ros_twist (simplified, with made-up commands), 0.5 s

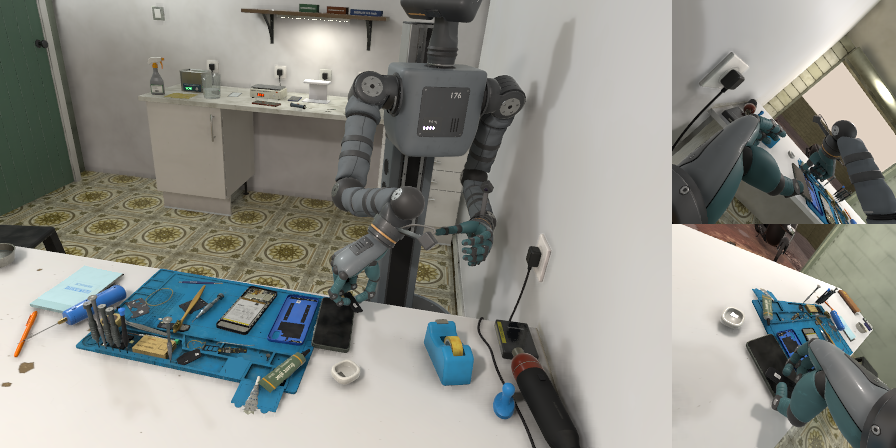R 504 -294 41, 0 -3 -100, 26 -97 3, 4, tips 19 32 107, 18 59 108, 6 44 63, -10 42 56, -22 41 52. L 374 -44 108, 29 -96 6, -95 -29 -13, 75, tips 15 -4 126, 21 -93 126, 4 -96 125, -12 -97 122, -28 -98 106. Camera 1206 -467 558, -88 17 -43, 16 99 5

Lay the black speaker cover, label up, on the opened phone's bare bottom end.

right_twist: {linear: {x: -0.005, y: -0.161, z: 0.010}, angular: {x: 0.01, y: -0.01, z: 0.64}}
right_gripper: {position: 0.000}
right_thumb: {thumb_x: 0.000, thumb_y: 0.000, thumb_z: 0.000}
right_index: {index_x: 0.000, index_y: 0.000, index_z: 0.000}
right_middle: {middle_x: 0.000, middle_y: 0.000, middle_z: 0.000}
right_ring: {ring_x: 0.000, ring_y: 0.000, ring_z: 0.000}
right_little: {little_x: 0.000, little_y: 0.000, little_z: 0.000}
left_twist: {linear: {x: 0.006, y: -0.080, z: -0.003}, angular: {x: 0.26, y: -0.33, z: -0.19}}
left_gripper: {position: 0.083}
left_thumb: {thumb_x: 0.000, thumb_y: 0.012, thumb_z: -0.002}
left_index: {index_x: 0.000, index_y: -0.005, index_z: -0.002}
left_middle: {middle_x: 0.000, middle_y: -0.003, middle_z: 0.000}
left_ring: {ring_x: 0.000, ring_y: 0.000, ring_z: 0.000}
left_little: {little_x: 0.002, little_y: 0.001, little_z: 0.001}
